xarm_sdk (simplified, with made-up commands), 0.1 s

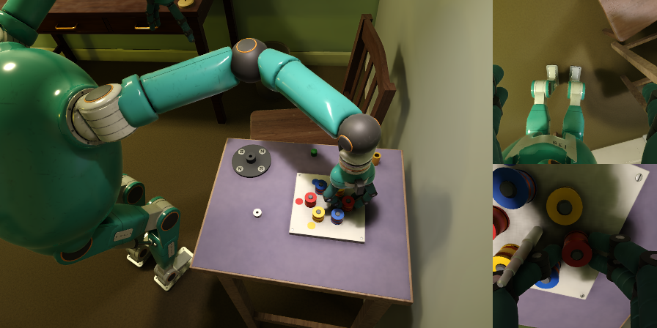R 289 -720 42, 0 -2 -100, 72 -69 1, 24, tips 0 -21 145, 12 20 146, -12 20 147. L 432 -77 208, 0 0 -100, 0 -100 0, 126, tips 0 75 145, 12 -74 147, -12 -74 147. Base. Camera -117 -849 768, 41 43 -80, 59 -79 -13
right.set_servo_cartesian([288.7, -720.2, 41.5, 179.4, 0.8, 46.2])
right.set_gripper_position(161)
right.move_thumb(0.0, -20.7, 145.5)
right.move_index(11.5, 20.5, 146.5)
right.move_middle(-11.5, 20.1, 146.6)
left.set_servo_cartesian([432.5, -76.9, 207.6, 180.0, 0.0, 0.0])
left.set_gripper_position(850)
left.move_thumb(0.0, 75.1, 145.4)
left.move_index(11.5, -74.1, 146.5)
left.move_middle(-11.5, -74.1, 146.5)
base.move(0.0, 0.0, 0.0)

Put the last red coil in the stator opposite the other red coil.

right.set_servo_cartesian([288.7, -720.2, 47.5, 179.4, 0.8, 46.1])
right.set_gripper_position(193)
right.move_thumb(0.0, -23.7, 145.5)
right.move_index(11.5, 22.4, 146.5)
right.move_middle(-11.5, 23.1, 146.6)
base.move(0.1, 0.0, 0.0)
